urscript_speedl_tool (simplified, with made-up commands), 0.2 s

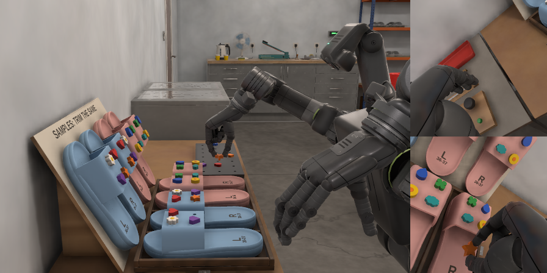R 39 317 1102, 1 100 0, -99 1 16, 7, tips 15 30 125, 16 60 126, 7 44 67, -10 41 60, -21 40 55. L 162 247 493, 0 100 0, 100 0 2, 96, tips 15 12 123, 21 -106 124, 4 -106 125, -13 -107 122, -28 -104 102. Base. Camera 432, 0 24 97, 100 0 0

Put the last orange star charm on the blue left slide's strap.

right: speedl(in_tool([0.230, 0.005, -0.041, -0.04, 0.00, 0.10]), a=5)
right: rq_move(255)
right: set_thumb([0.000, 0.000, 0.000])
right: set_index([0.000, 0.000, 0.000])
right: set_middle([0.000, 0.000, 0.000])
right: set_ring([0.000, 0.000, 0.000])
right: set_little([0.000, 0.000, 0.000])
left: speedl(in_tool([0.000, 0.000, 0.000, 0.00, 0.00, 0.00]), a=5)
left: rq_move(0)
left: set_thumb([0.000, 0.000, 0.000])
left: set_index([0.000, 0.000, 0.000])
left: set_middle([0.000, 0.000, 0.000])
left: set_ring([0.000, 0.000, 0.000])
left: set_little([0.000, 0.000, 0.000])
set_base([0.000, 0.000, 0.00])
